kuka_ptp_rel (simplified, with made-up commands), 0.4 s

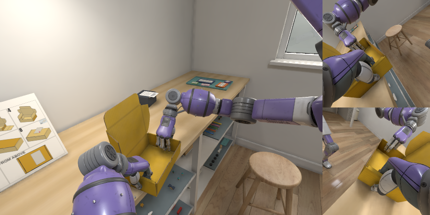R joints 93 24 -48 58 88 -91 -77, 584 -116 21, 0 0 -100, -20 98 0, 3, tips 15 34 124, 21 52 126, 5 53 124, -12 54 121. L joints 79 31 -37 86 80 -87 -54, 537 104 34, 3 -1 -100, -1 100 -1, 5, tips 14 -46 123, 23 -68 124, 6 -64 123, -10 -43 54. Torso joints 355. Base. Camera 231 350 516, 56 -69 -45, -79 -62 -4

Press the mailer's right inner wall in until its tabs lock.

R: PTP_REL {A1 -0.33, A2 -0.38, A3 -0.09, A4 -1.15, A5 -0.27, A6 0.46, A7 -1.03}
R: GRIP(0.0)
R: SET_thumb({thumb_x 0.0, thumb_y -4.6, thumb_z 3.0})
R: SET_index({index_x 0.7, index_y 2.2, index_z 1.6})
R: SET_middle({middle_x -0.3, middle_y 1.9, middle_z 1.2})
L: PTP_REL {A1 0.06, A2 -0.07, A3 -0.02, A4 -0.21, A5 0.00, A6 -0.01, A7 -0.10}
L: GRIP(0.0)
